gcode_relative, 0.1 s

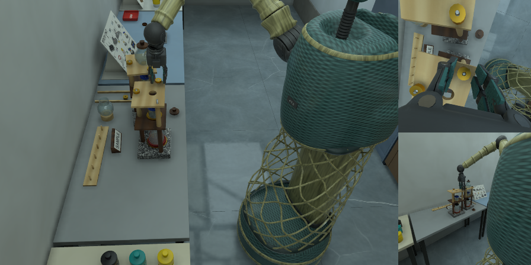R 608 -434 1102, -5 -13 -99, -93 38 -1, 43. Base. Camera 993 786 1972, -32 -65 -69, -91 42 2

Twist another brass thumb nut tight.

G91 G1 X0.3 Y0.1 Z-0.3 A1.9 B-0.8 C0.0 S42.9
